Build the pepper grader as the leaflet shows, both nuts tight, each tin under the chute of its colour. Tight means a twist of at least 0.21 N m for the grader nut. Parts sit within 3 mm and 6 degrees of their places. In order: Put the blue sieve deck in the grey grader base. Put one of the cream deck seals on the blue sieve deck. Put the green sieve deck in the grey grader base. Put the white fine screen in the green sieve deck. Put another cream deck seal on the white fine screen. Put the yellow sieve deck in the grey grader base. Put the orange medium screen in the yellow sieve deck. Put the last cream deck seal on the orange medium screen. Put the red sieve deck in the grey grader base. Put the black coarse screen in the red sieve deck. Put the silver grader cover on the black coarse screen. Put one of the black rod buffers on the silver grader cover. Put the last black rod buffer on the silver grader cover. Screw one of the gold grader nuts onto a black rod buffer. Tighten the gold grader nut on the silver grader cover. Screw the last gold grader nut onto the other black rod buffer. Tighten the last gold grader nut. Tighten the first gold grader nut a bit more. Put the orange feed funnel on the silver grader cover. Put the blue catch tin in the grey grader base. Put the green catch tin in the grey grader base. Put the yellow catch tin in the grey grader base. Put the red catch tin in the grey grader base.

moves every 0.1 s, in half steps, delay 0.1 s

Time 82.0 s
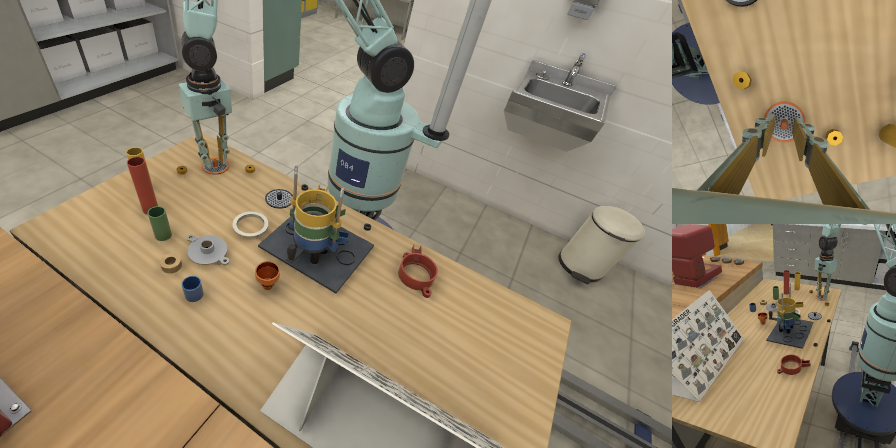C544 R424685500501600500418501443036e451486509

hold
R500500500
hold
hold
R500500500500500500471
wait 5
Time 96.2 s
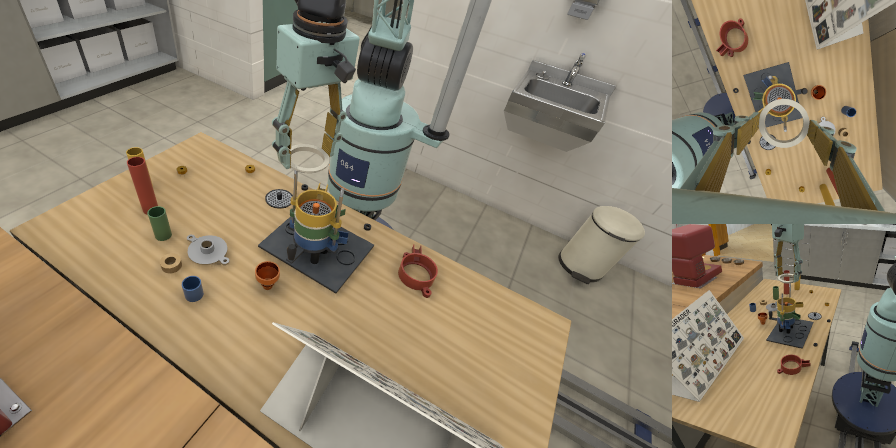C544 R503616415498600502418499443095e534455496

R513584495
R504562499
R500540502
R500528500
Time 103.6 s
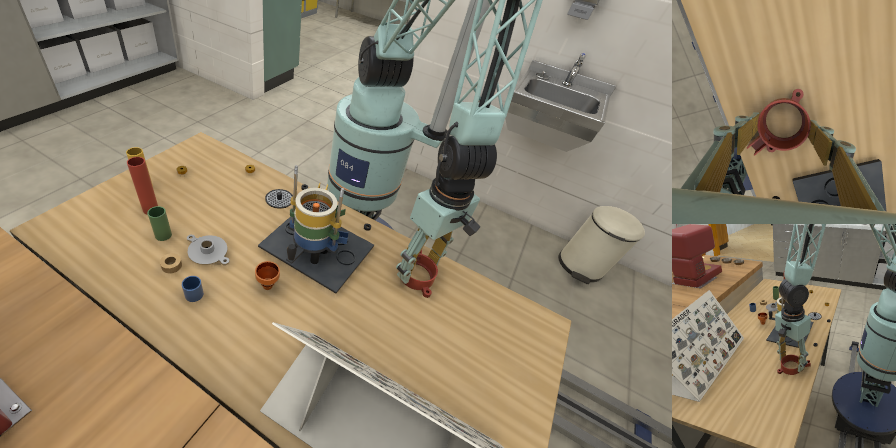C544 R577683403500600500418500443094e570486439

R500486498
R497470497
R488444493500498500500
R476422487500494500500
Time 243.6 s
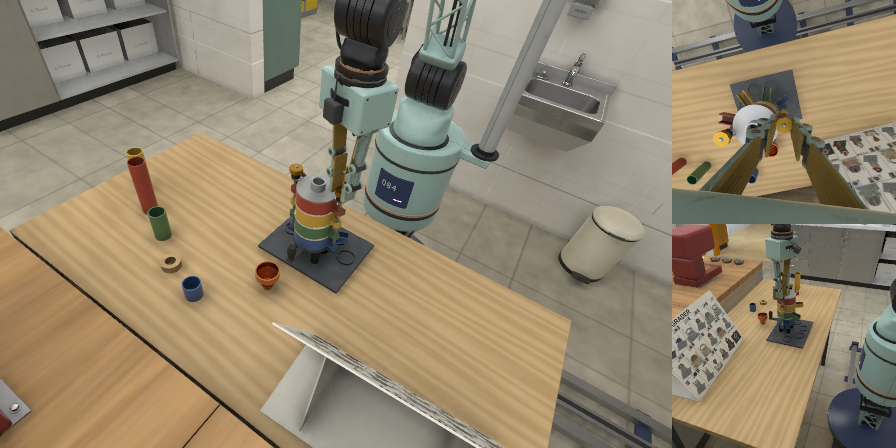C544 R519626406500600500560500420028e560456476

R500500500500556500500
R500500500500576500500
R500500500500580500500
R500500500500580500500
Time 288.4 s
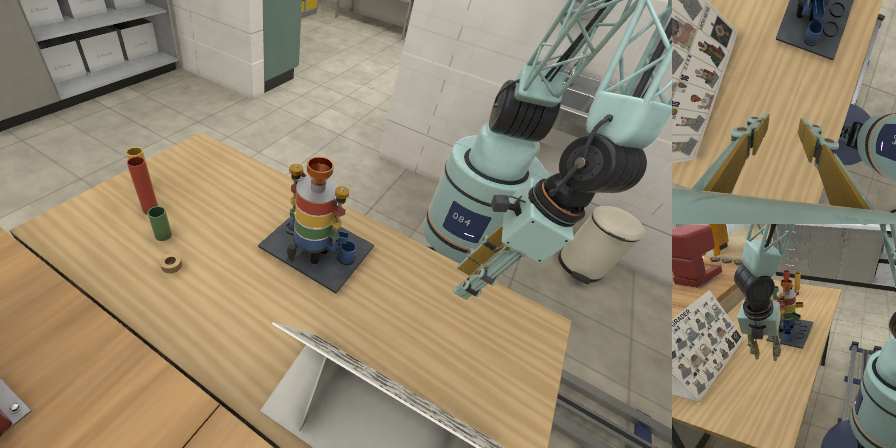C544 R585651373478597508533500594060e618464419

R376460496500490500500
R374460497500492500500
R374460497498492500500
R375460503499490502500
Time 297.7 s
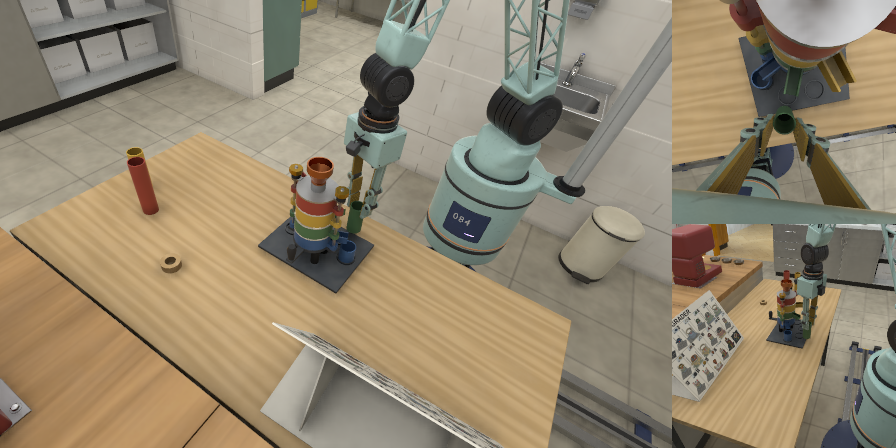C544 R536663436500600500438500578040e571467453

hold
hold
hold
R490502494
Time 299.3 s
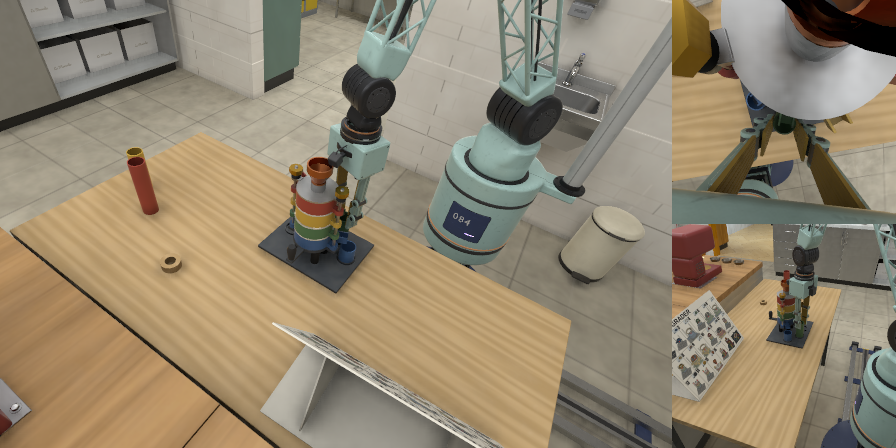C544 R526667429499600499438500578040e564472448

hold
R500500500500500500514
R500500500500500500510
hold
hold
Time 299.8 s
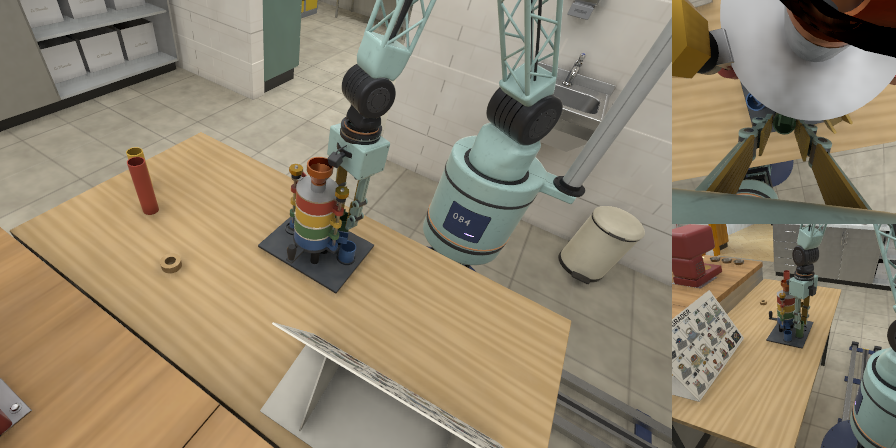C544 R526667429500600499438500578055e564472448

hold
hold
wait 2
R510494506500500500509
R522484513
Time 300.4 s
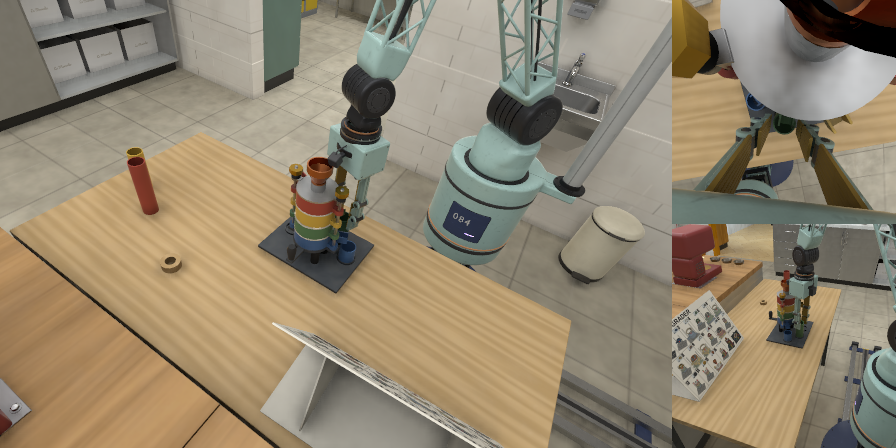C544 R527667429500600499438500578051e565472449

R532462523
R533440527
R511412522
R480394513
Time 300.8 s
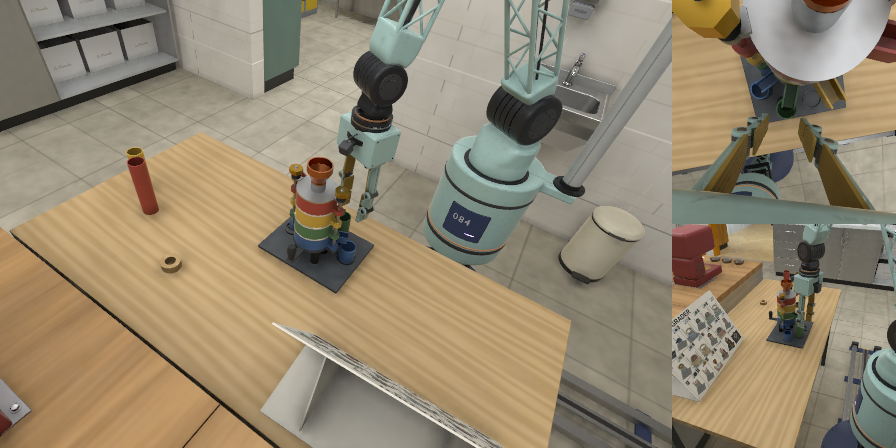C544 R533657434499600499438500578060e579463457

R453390511501498498500
R438394515501496498500
R424402516501496498500
R416412518503496497500
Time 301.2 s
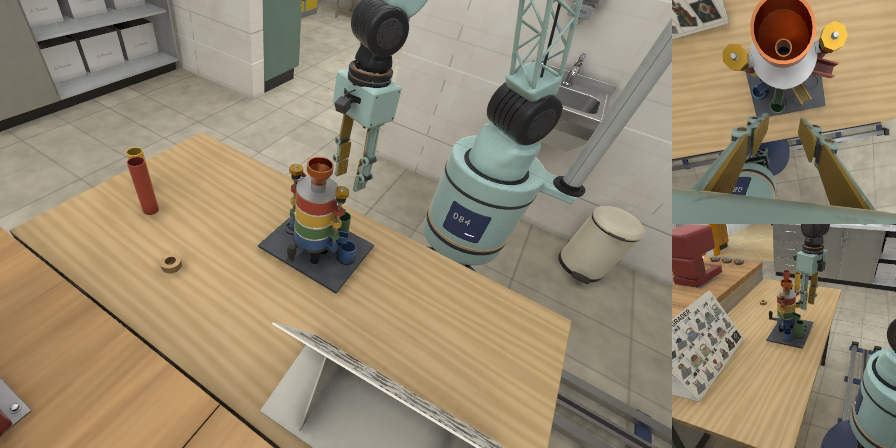C544 R522634437499600498436501577060e592456467

R400442521504496499500
R385474527502494500500
R377498529502494501500
R375508527502494501500
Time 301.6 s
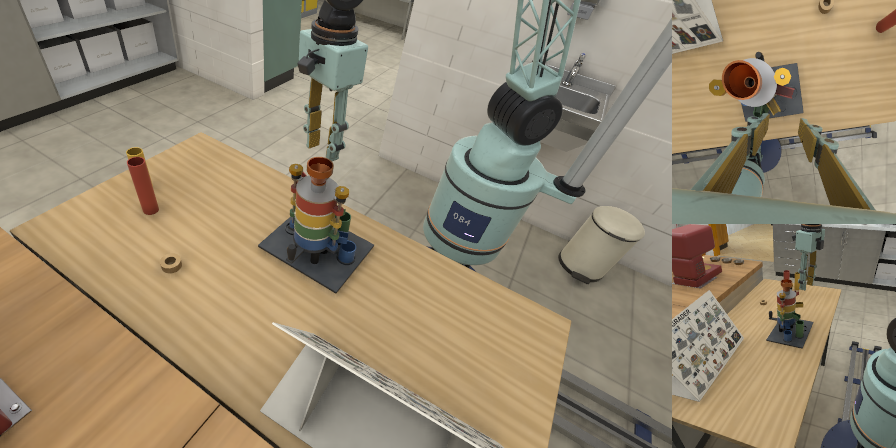C544 R501623442501600498433502574060e581460468

R377512527503494503500
R375516529501494504500
R375518529501494506500
R373520530501494506500
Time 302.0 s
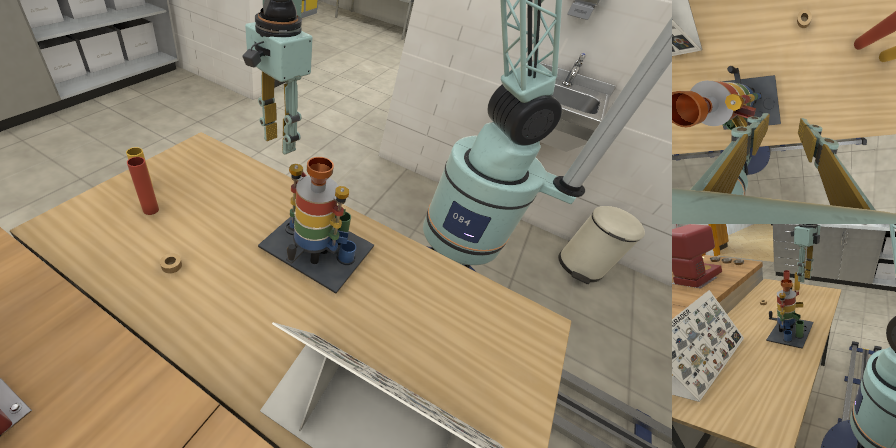C544 R475625447502600499430502571060e562469469

R375520527501494506500
R375518529501496506500
R377518529501494506500
R377520529501494506500
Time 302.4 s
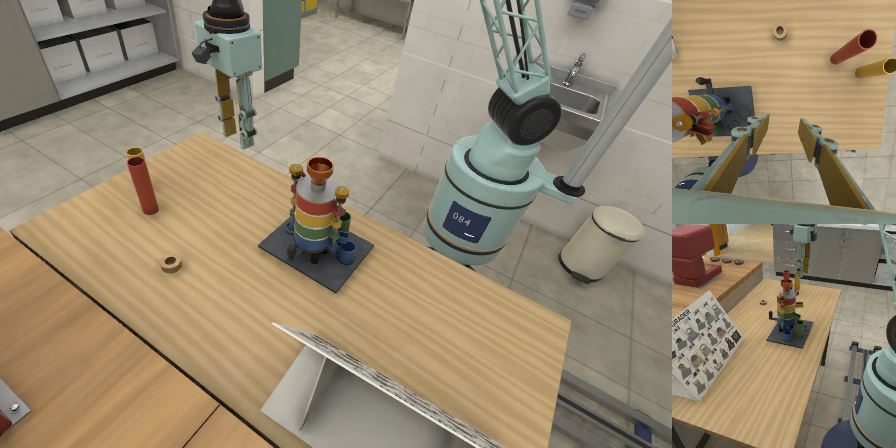C544 R449628453502600499427502569060e543482470

R377520529501494506500
R375520527501494506500
R375520529501494506500
R375522529501494506500
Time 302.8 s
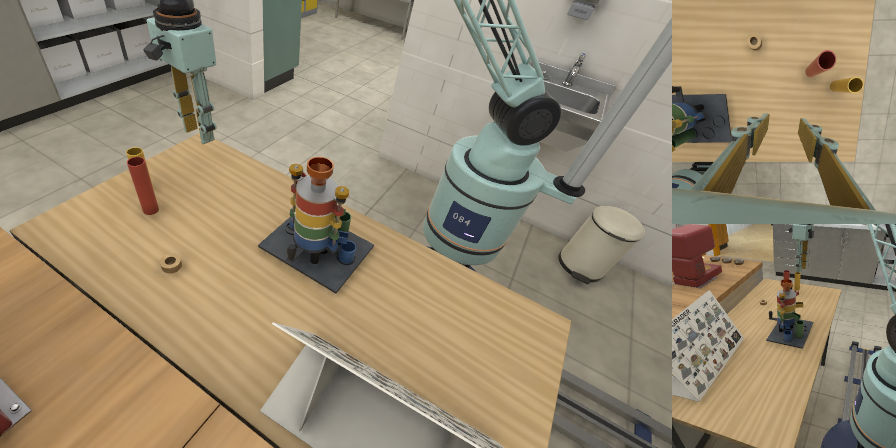C544 R422632459502600500424502565060e524499472

R375522527499494506500
R377522527499494506500
R385524527501496506500
R399526524501496506500
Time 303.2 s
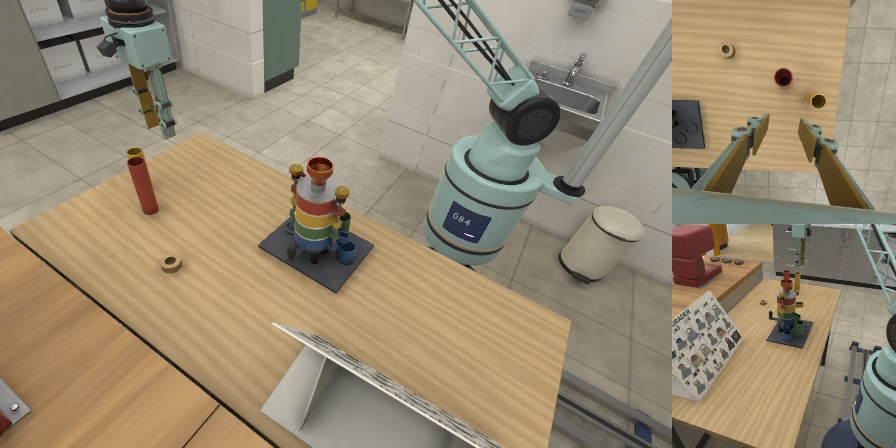C544 R397635465502600499421502561060e506521475

R420530517
R445532513499498506500
R469528507
R482522504501498506500
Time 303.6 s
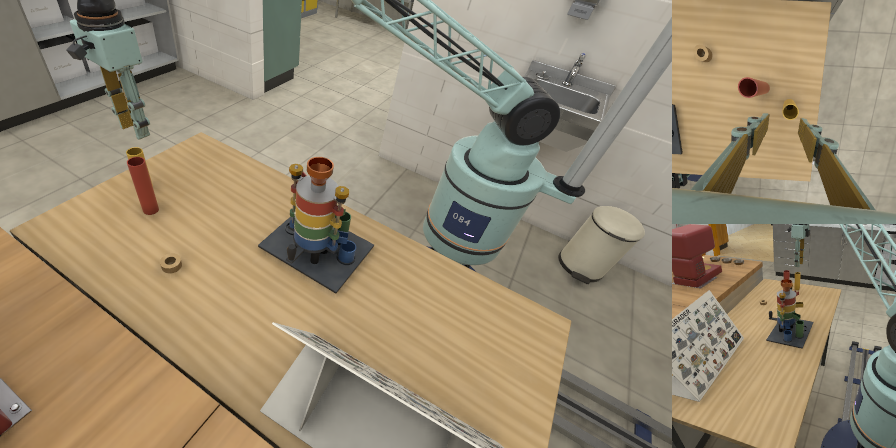C544 R382641468502600499420502560060e496537476

R492516500
R498510499
R498504500
hold
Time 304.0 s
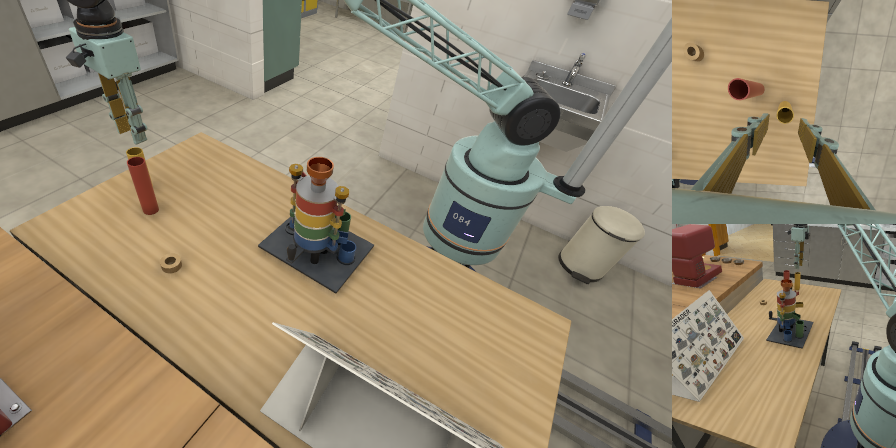C544 R381644468500600500419500559060e496537476

hold
R500510500
R500524500
R498542500
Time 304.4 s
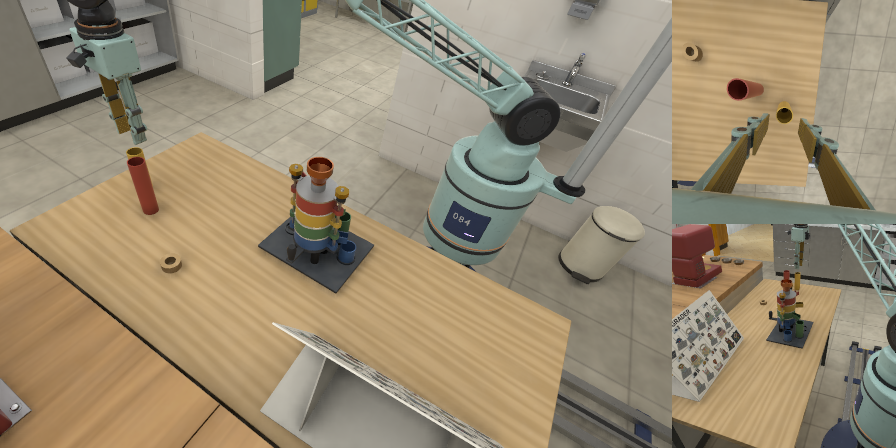C544 R381646468500600500419500559060e496538476

R498550500
R498550500
R498542500
R500528500
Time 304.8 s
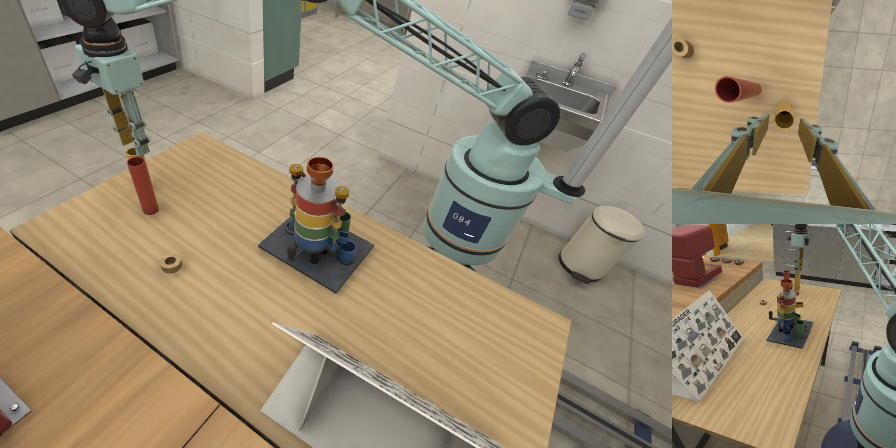C544 R380656468500600500419500559060e494542476

R500520500
R500512500
R500508500
R500502500
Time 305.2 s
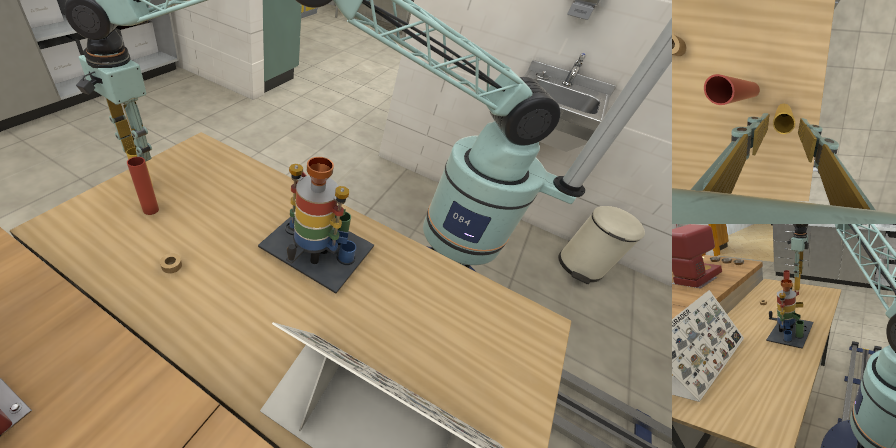C544 R380660468500600500419500559060e494543476

R500500500
R500502500
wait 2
R500500500500500500472
hold
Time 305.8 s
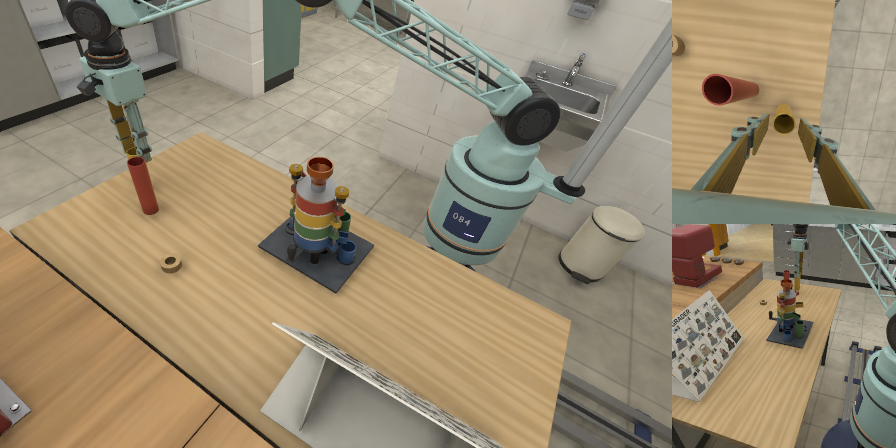C544 R380660468499600500419500559060e494543476

hold
hold
hold
hold
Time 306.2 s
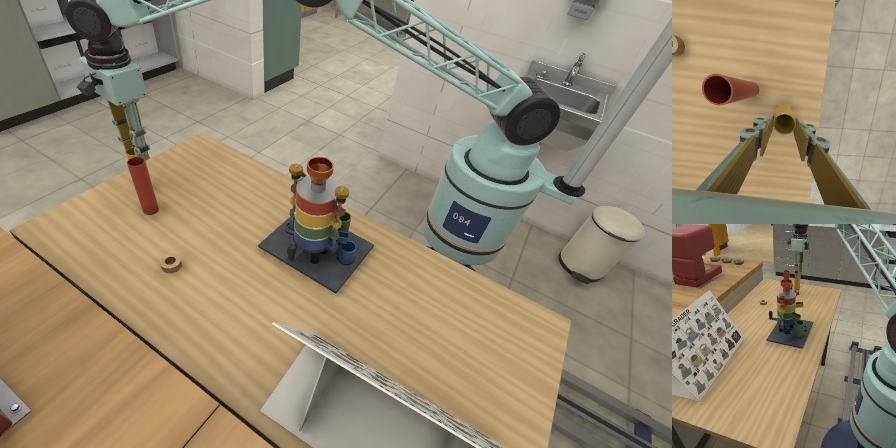C544 R380660468499600500419500559041e494543476

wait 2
R502486500
R508472500
R534454496500498500500
R561450490500496500500
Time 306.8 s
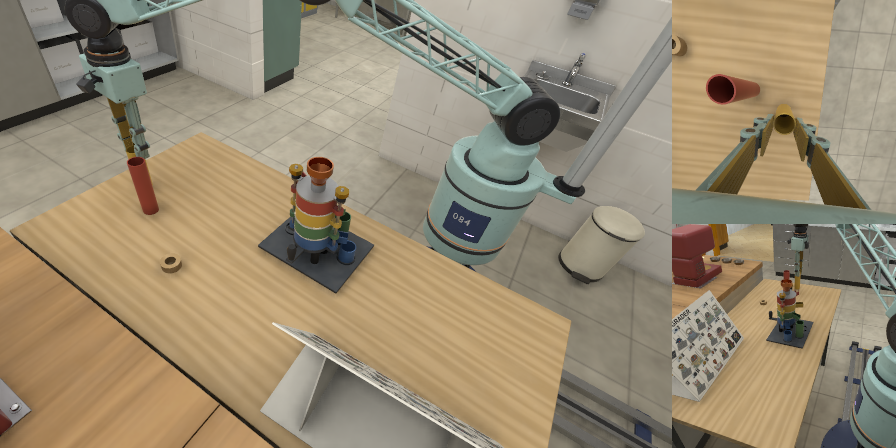C544 R382656468499600500419499559040e497537476

R589460485500494498500
R605480485500492498500
R615494483501490496500
R623494481501490494500
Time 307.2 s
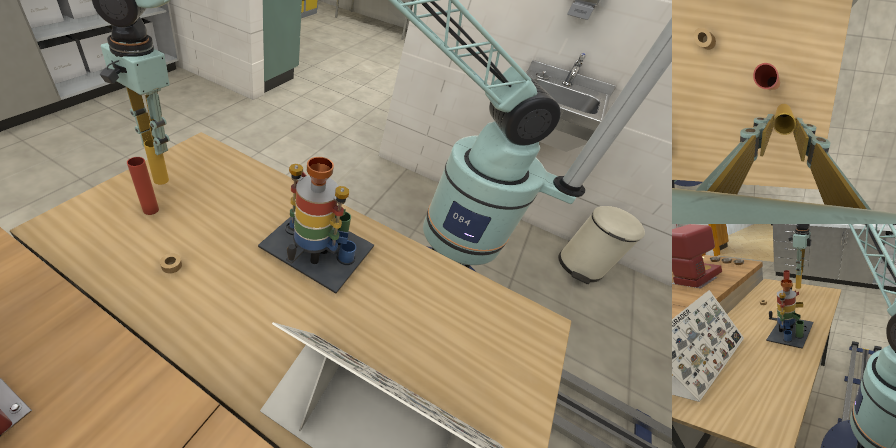C544 R401650465497600500416498555040e512512474

R623496479501492494500
R625498481501492494500
R623496481501490494500
R623496481500490492500
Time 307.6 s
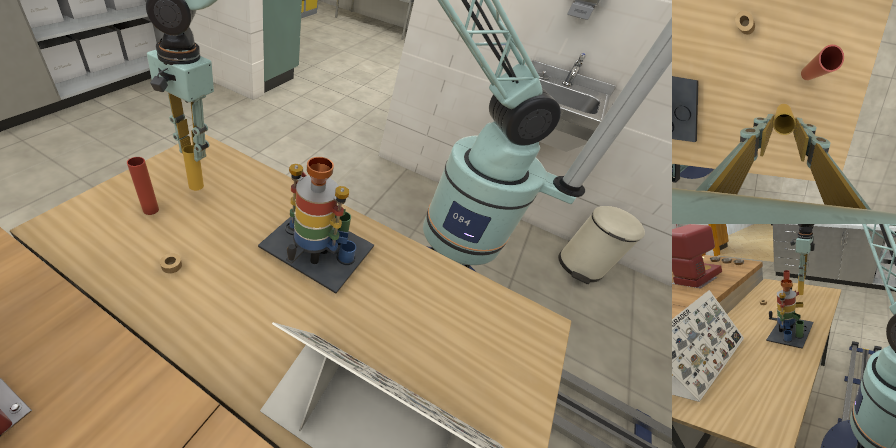C544 R428650461496600500413497549040e528494472

R623498481498490492500
R623498481499490494500
R623498481501492494500
R623498481501492494500
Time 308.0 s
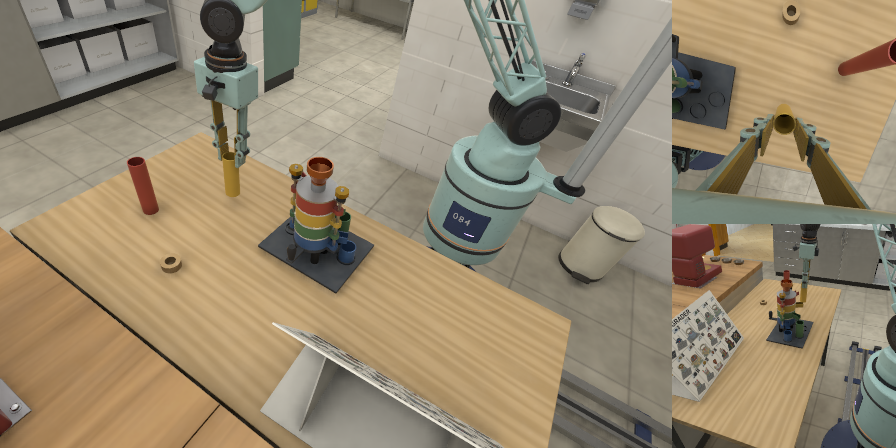C544 R455649458497600499410497542040e543481471

R621498482501490494500
R623498481499490494500
R623498479499490494500
R623498479501490494500
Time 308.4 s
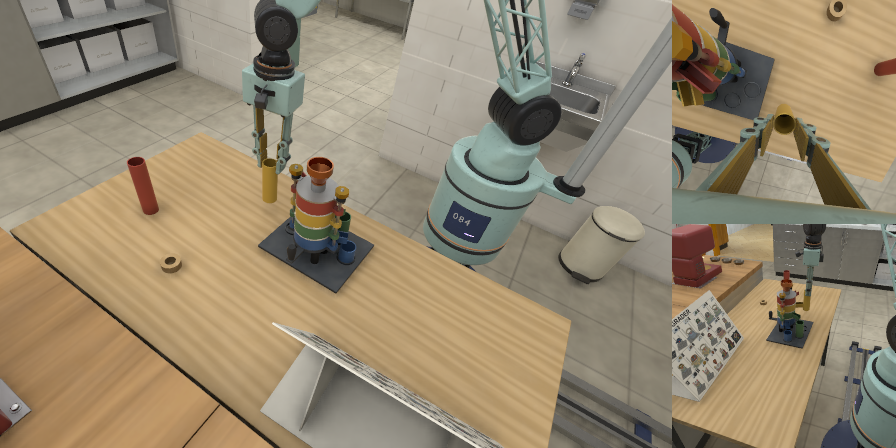C544 R482649454497600499407497536040e559471469

R615500483501492494500
R605504483501492494500
R581510487499494494500
R559514490499496494500
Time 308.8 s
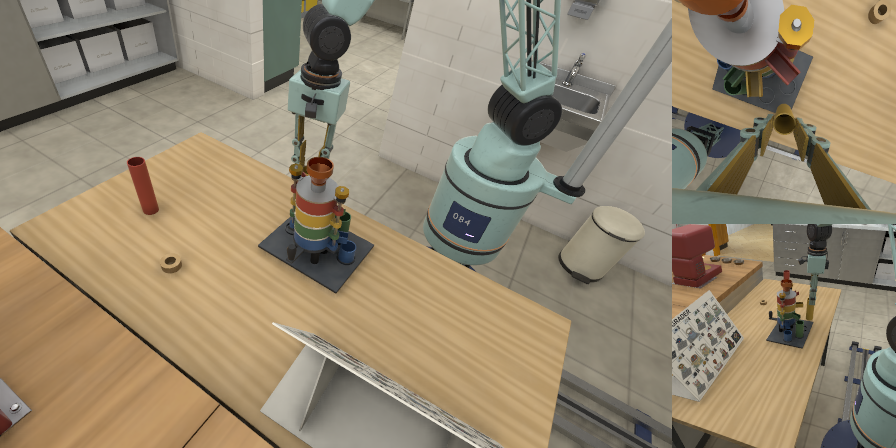C544 R506650451497600500405497530040e570465467

R536518496
R518518496499498496500
R505516497
R502510500
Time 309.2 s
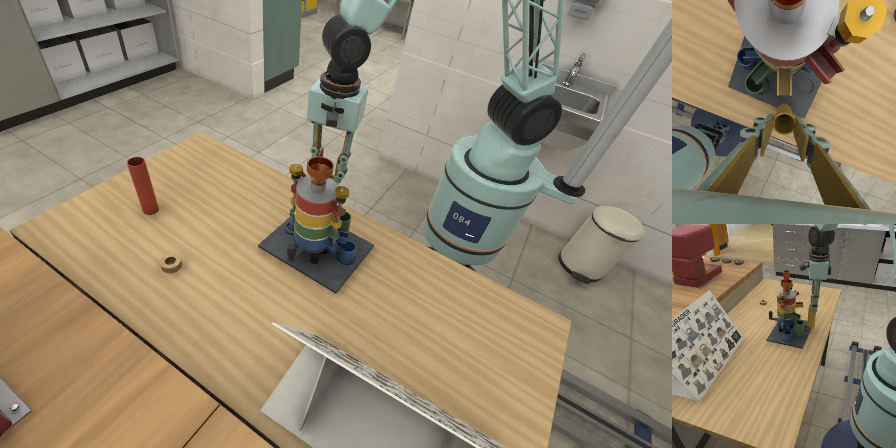C544 R513653450499600499404499529040e569466466

R500504500
hold
R500500500
hold
hold
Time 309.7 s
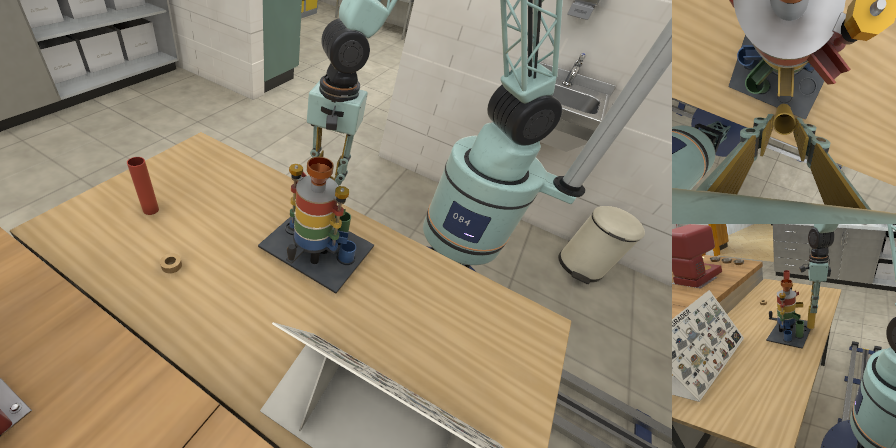C544 R513654450499600499404499529040e568466466

hold
R498500490
R495502481
R493502471
R492502467
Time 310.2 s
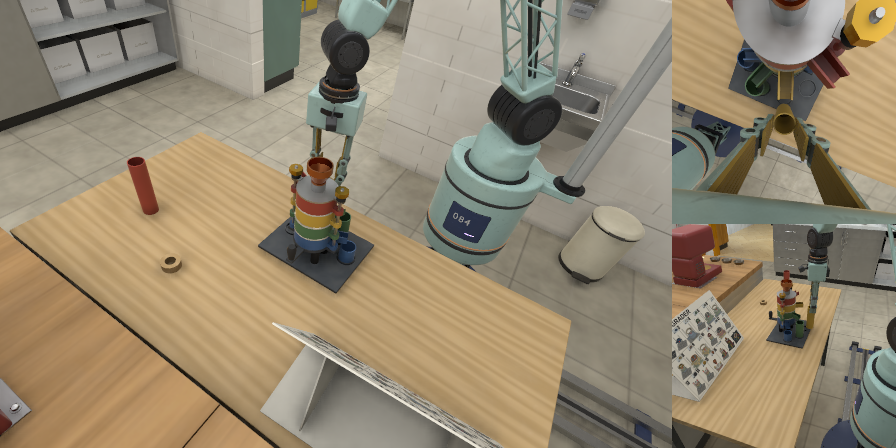C544 R512655447499600500404499529040e568467463

R494502465
R494502466
R494504477
R497510488
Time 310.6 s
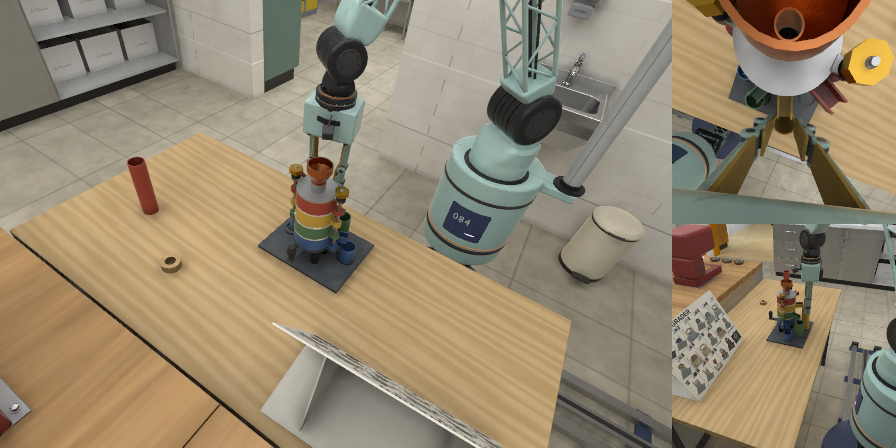C544 R511655440499600500404499529040e567468459

R499512496
R500508500
hold
hold
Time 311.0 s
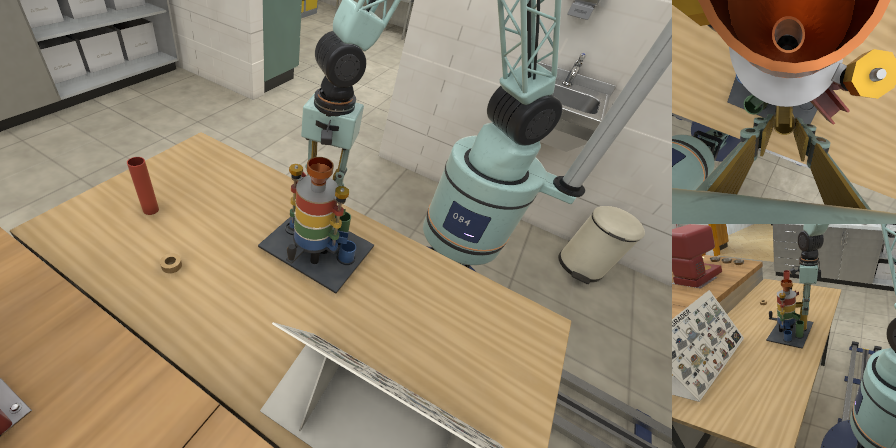C544 R511657439499600499404499529040e565469459

hold
R500502500502500500515
R500502500502500500510
hold
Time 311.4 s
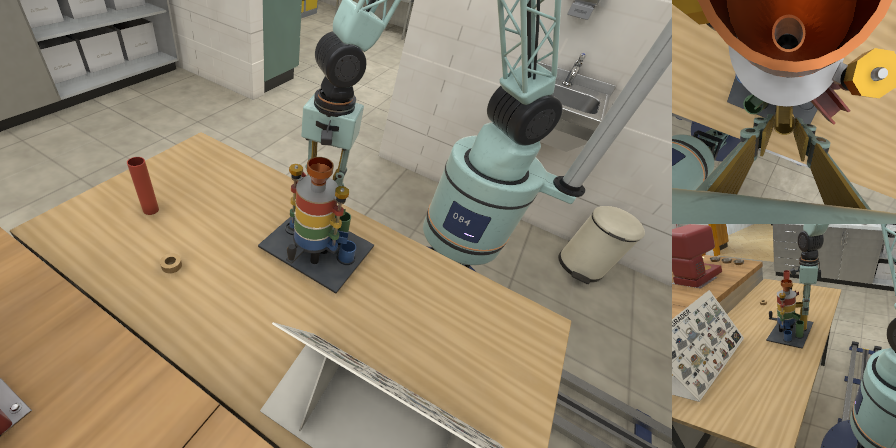C544 R511657439499600500404499529042e565469458

hold
hold
hold
R503492512500500500509
R506482523
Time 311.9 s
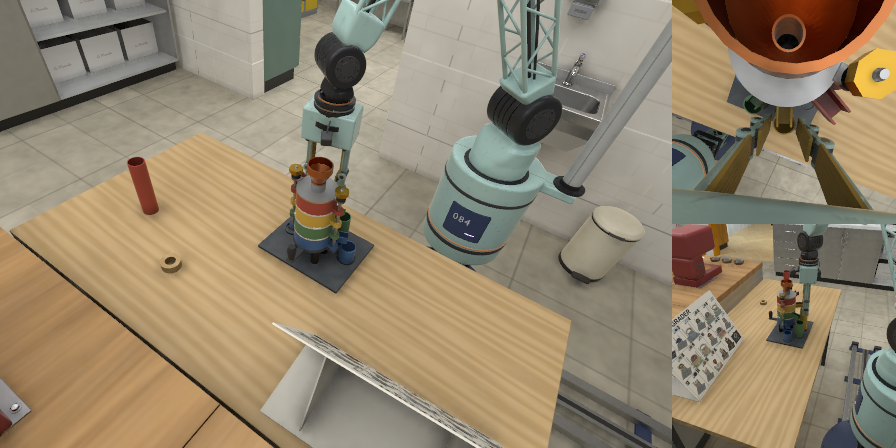C544 R511657439499600500404499529051e565469459

R507460539
R502442543
R476422530500498500500
R443418509500494500500
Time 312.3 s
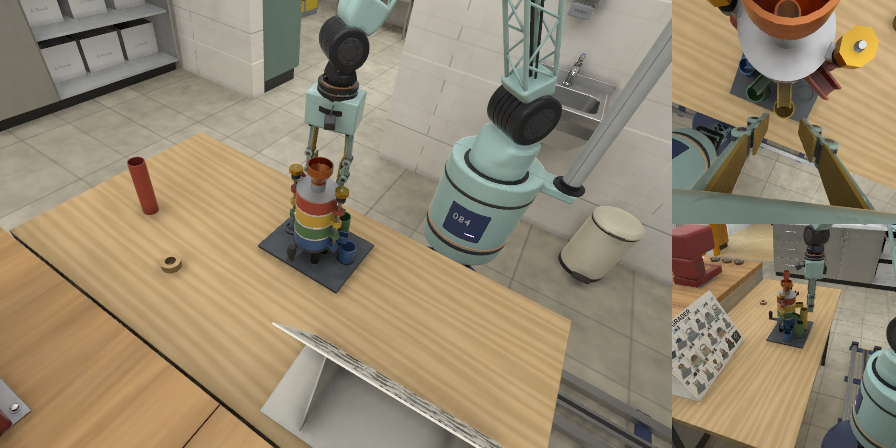C544 R511647447499600499404499528060e575463467

R407436499501492498500
R384464496503490497500
R370486496502490500500
R370490498502490501500
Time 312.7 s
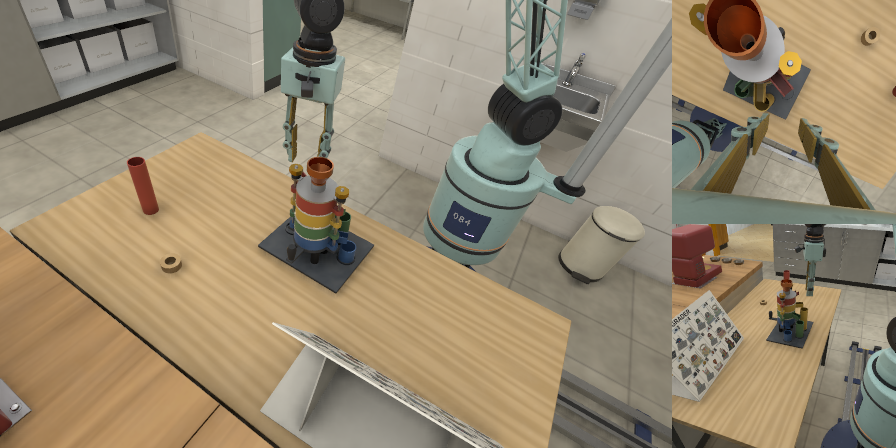C544 R491635447500600499402500522060e568466468

R372492499500490502500
R372494495501490504500
R370494498501490504500
R372494495499488504500
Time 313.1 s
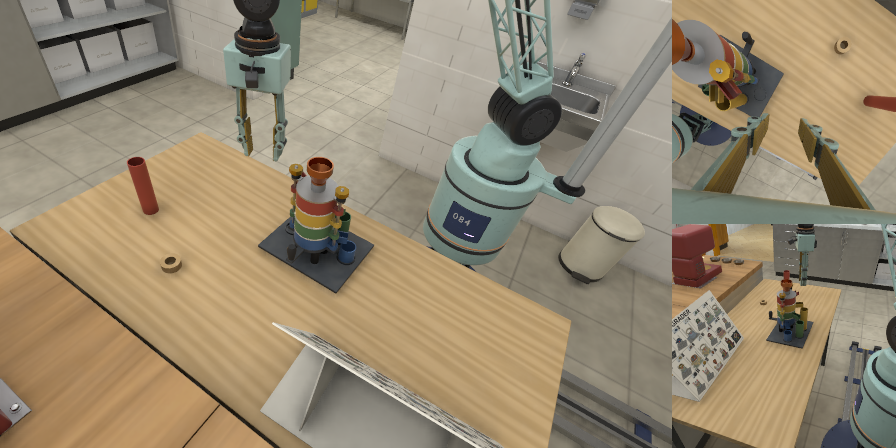C544 R464633447502600500401502515060e551477466

R370496498499488506500
R372494499499490506500
R370494498501490506500
R368496498501490506500
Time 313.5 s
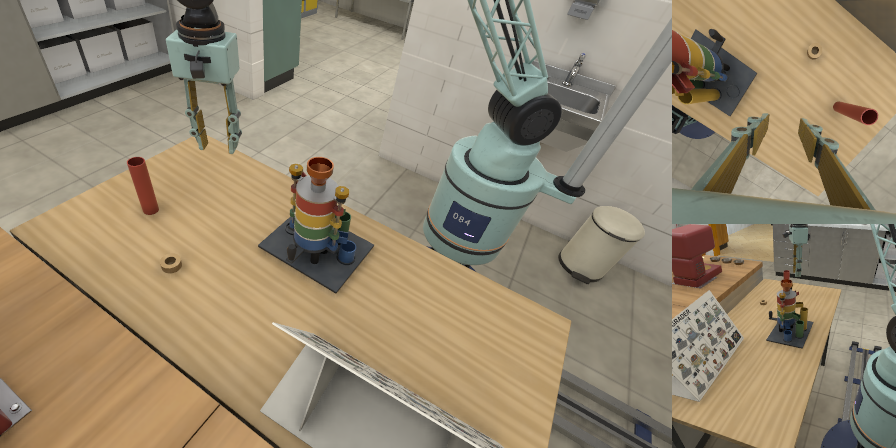C544 R437631446502600500400502507060e534490465

R372496495499490506500
R372496495499490504500
R378498496499490504500
R390504497499492506500
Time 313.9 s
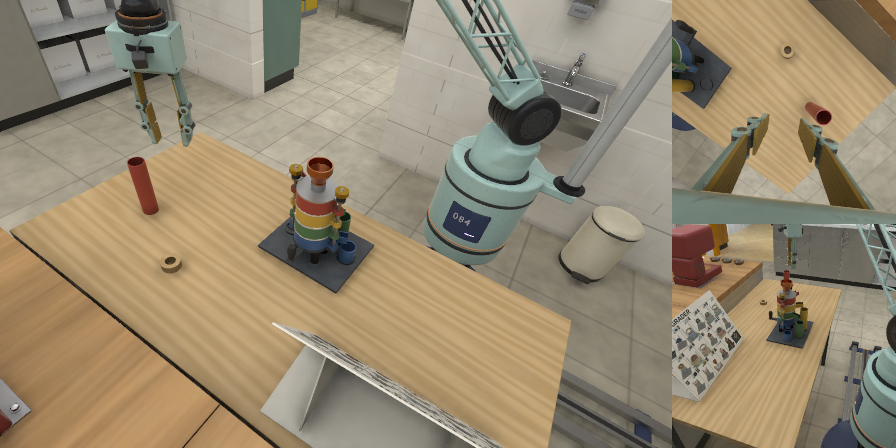C544 R410629445503600500400503499060e516510464

R416514499499494506500
R440520498499494506500
R463524499
R481520498
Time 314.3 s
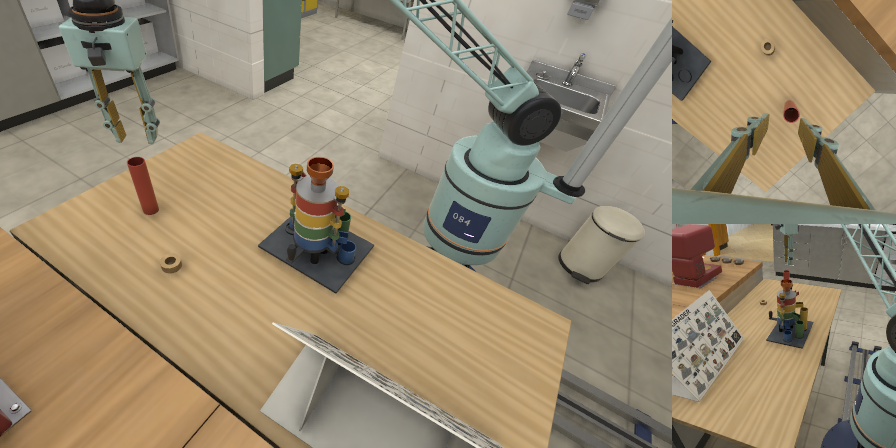C544 R394632445502600500400502494060e506523464

R491516498
R498510499
hold
R498502500
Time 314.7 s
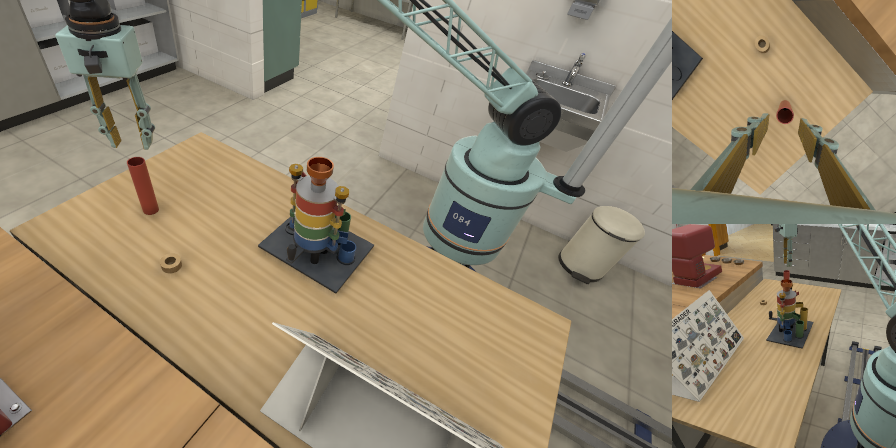C544 R392634445500600500400500494060e505524463

R500502500
hold
hold
hold
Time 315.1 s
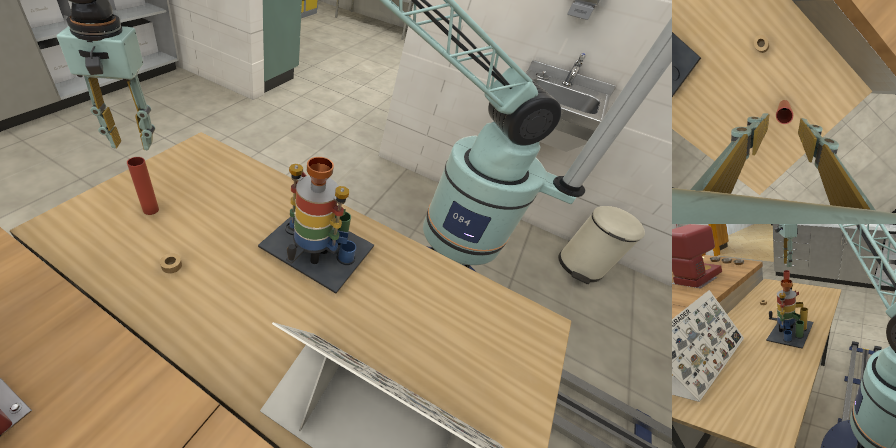C544 R392635445500600500400500494060e506524463

R500516500
R500534500
R498554499
R498558499
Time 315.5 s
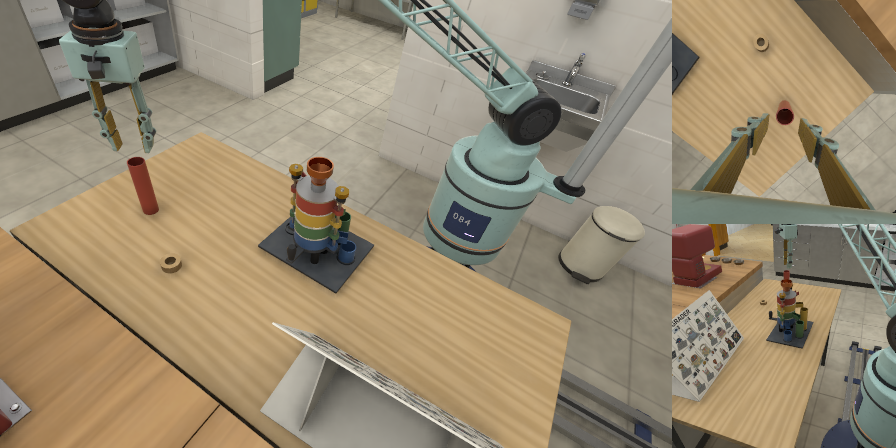C544 R392640445500600500400500494060e504526463

R500550500
R500534500
R500516500
R500508500
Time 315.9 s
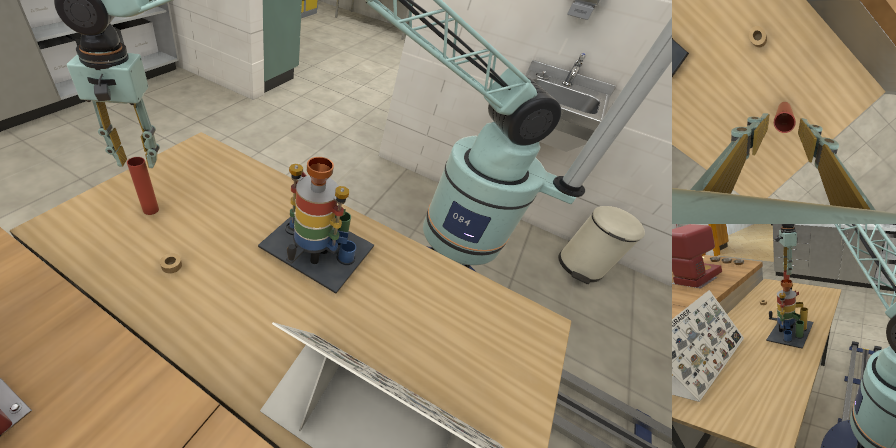C544 R392649444500600500400500494060e503529463

R500504500
hold
hold
hold
R500500500500500500472
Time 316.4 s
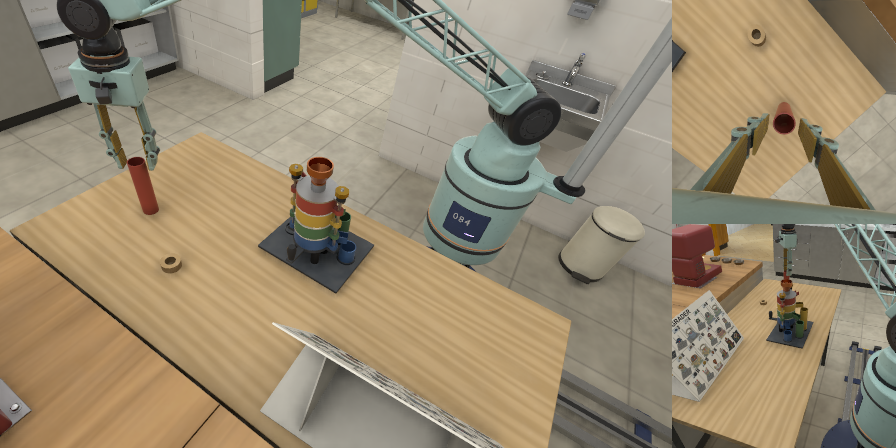C544 R392650444500600500400500494060e503529463

hold
hold
hold
hold
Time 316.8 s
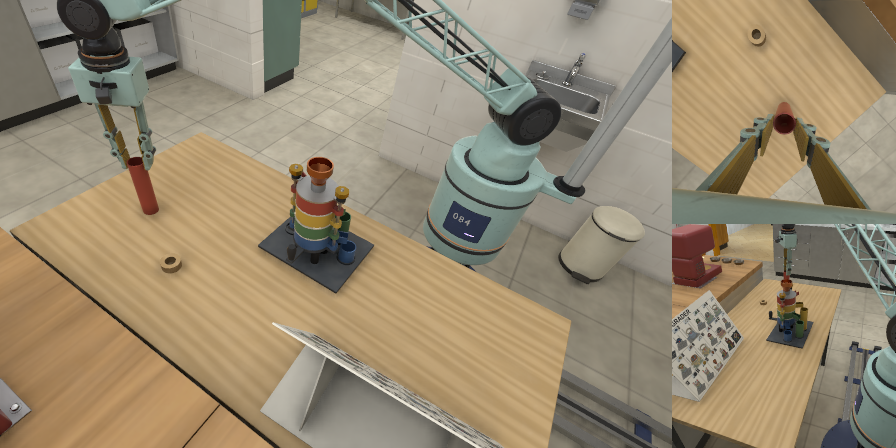C544 R392650444500600500400500494040e503529463

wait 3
R502486501
R510472500
R535454500500496500500
R564450499500492500500
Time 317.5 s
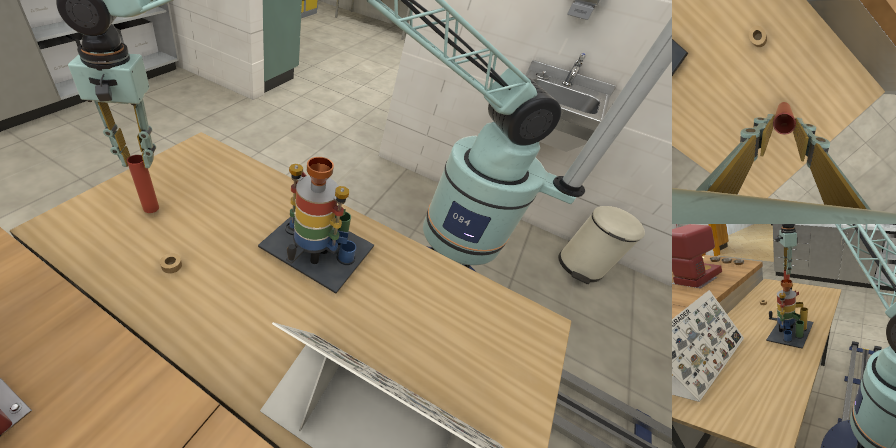C544 R393646444500600500400500494040e506523463

R597460500500490500500
R617478499501488498500
R625492497501486496500
R625494497501486494500
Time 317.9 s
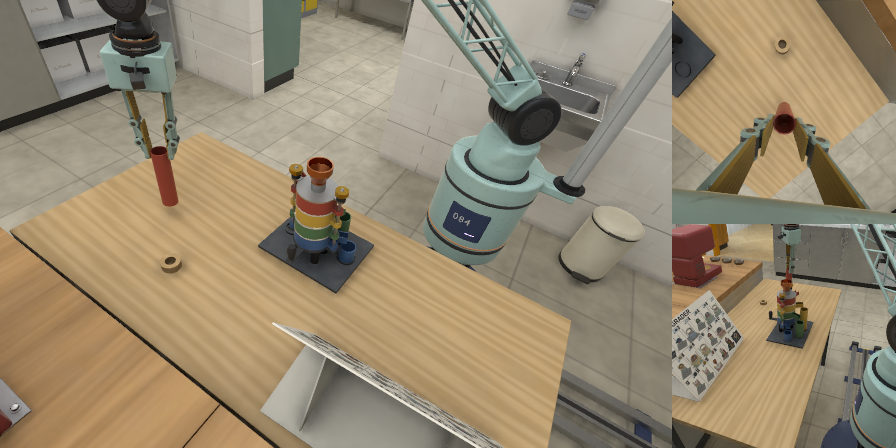C544 R415640445497600500401497485040e524500464

R627496499500488492500
R625496499500488492500
R625496499501486494500
R625496497501486494500
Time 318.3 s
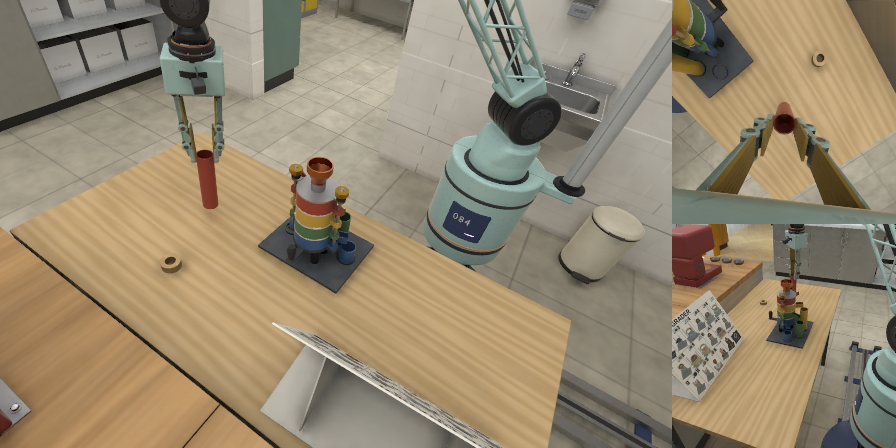C544 R442639445497600499403497476040e541484465

R625496497501488494500
R625496497503488493500
R616498497503488493500
R604502498500488492500
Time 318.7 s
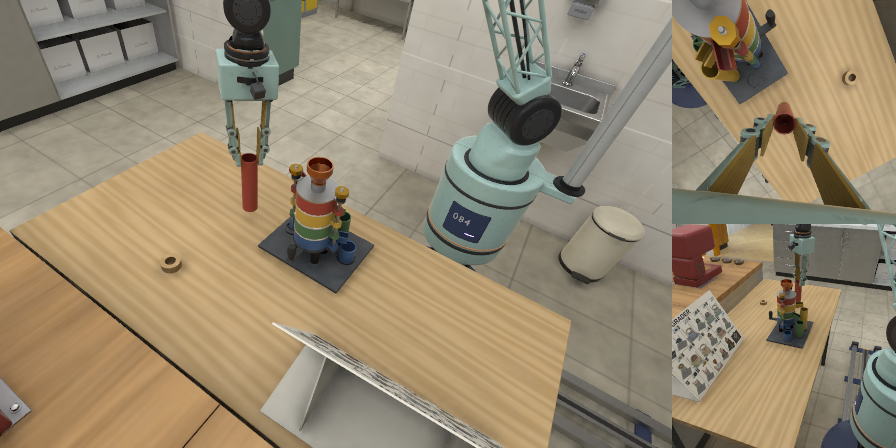C544 R469639445497600500406497467040e557472465

R582510499500490492500
R555516499501494494500
R531518499
R514518499499498496500
